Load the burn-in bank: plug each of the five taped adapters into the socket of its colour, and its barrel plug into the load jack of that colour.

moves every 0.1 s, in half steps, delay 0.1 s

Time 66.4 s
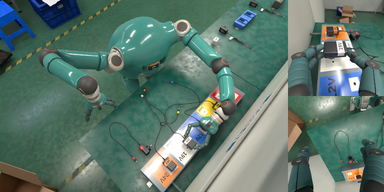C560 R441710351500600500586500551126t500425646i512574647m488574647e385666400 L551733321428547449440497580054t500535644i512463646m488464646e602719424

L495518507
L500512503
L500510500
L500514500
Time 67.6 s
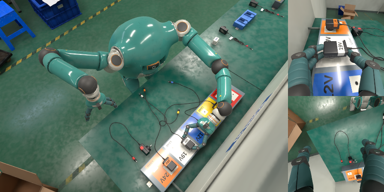C560 R440710352500600500586500551126t500425646i512574647m488574647e385666400 L550741323430548447438497578054t500535644i512463646m488464646e603724426

hold
L504534502509500498500
hold
L503522500504500499500
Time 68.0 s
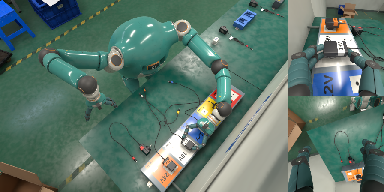C560 R440710352500600500586500551126t500425646i512574647m488574647e385666400 L550742323430549447438496578054t500535644i512463646m488464646e603724426

L503508500500500500500
L500500500499500501500
L500494500497500503500
hold
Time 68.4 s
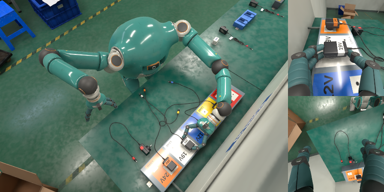C560 R441710351500600500586500551126t500425646i512574647m488574647e385666400 L550742323430548446438498578054t500535644i512463646m488464646e604725427

hold
L500498500t500479495i500518497m500517497
L501502501t500498500i500502500m500502500
Lt500501500i500499500m500499500
Lt500502500i500498500m500498500
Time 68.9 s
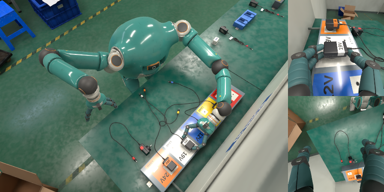C560 R441710351500600500586500551126t500425646i512574647m488574647e385666400 L550742323430546446438498578058t500537645i512462647m488463647e604725427

Lt500503500i500497500m500497500
Lt500505500i500496500m500496500
Lt500505500
Lt500503501i500499500m500498500
L501502499
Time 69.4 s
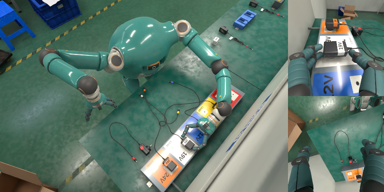C560 R441710351500600500586500551126t500425646i512574647m488574647e385666400 L550742323430547446438498578067t500542645i512458647m488459646e604725427

hold
L500502500
hold
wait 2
L512482511t500509500i500492500m500491500
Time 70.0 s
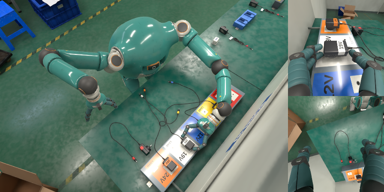C560 R441710351500600500586500551126t500425646i512574647m488574647e385666400 L550742323430547446438498579067t500542646i512458647m488459646e604726427

L526462523501500499500t500517500i500484500m500483500
L531448534508500488500t500521500i500476500m500476500
L525448542520498474500t500525500i500476500m500476500
L509458546533498459500i500482500m500483500
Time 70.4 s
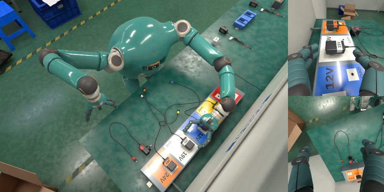C560 R441710351500600500586500551126t500425646i512574647m488574647e385666400 L555735327432551447438498578096t500557646i512444647m488443647e608720430

L496472547544496447500i500491499
L492476545548494440500m500497500
L491478546551494440500
L489480550551492443500
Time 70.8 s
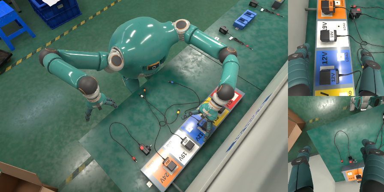C560 R441710351500600500586500551126t500425646i512574647m488574647e385666400 L556728338459585466435498576126t500575646i512426647m488426647e605698426

L487484557551490443500
L488492567552484445500
L486500577552480450500e415448472
L486506580549478459500e429452484
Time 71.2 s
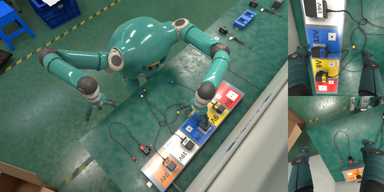C560 R441710351500600500586500551126t500425646i512574647m488574647e385666400 L555725349495600497429499570126t500575646i512426646m488426647e587682416

L490510576541478465500e442460490
L494512562532482476500e463476495
L495508545522486486500e477484499
L497506524512492492500e486490499
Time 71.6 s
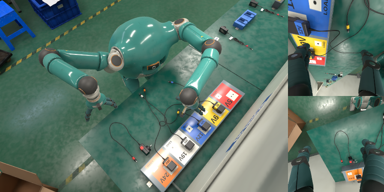C560 R441710351500600500586500551126t500425646i512574647m488574647e385666400 L553726368523591534417500556126t500575646i512426646m488426647e575673415

L498502507e496498498
hold
hold
hold
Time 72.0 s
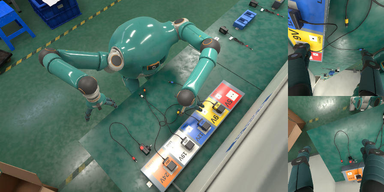C560 R441710351500600500586500551126t500425646i512574647m488574647e385666400 L553727372525588539415501553126t500575646i512426646m488426647e573672414

B501497498
B503493495
B505488492
B506483489
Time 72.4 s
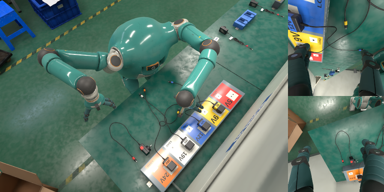C560 R438710350500600500586500550126t500425646i512574647m488574647e384666399 L551727370526588539416501554126t500575646i512426646m488426647e572672413

B508478487
B510474484
B511471482
B511469480
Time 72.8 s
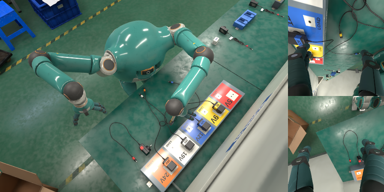C560 R426710344500600500589500546126t500425646i512574647m488574647e375666396 L539727358527588538418500558126t500575646i512426646m488426647e563672402

B512467478
B513465477
B513464477
B513463477
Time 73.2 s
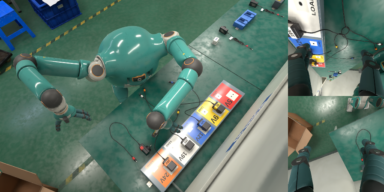C560 R406710336500600500592500540126t500425646i512574647m488574647e359666392 L520727343530588536422501563126t500575646i512426646m488426647e548672385

B513464477
B513465478
B512468479
B511470480
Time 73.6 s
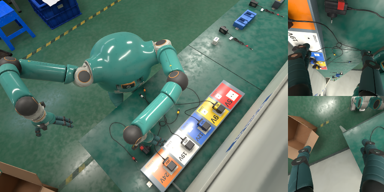C560 R386710329500600500594500534126t500425646i512574647m488574647e343666388 L499727328532588534427501568126t500575646i512426646m488426647e530672368

B510473482
B509477485
B507481488
B506485491
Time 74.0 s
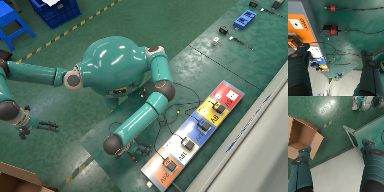C560 R370710325500600500596500529126t500425646i512574647m488574647e329666386 L484727318534588532431501572126t500575646i512426646m488426647e516672356

B504490494
B502496497
hold
hold
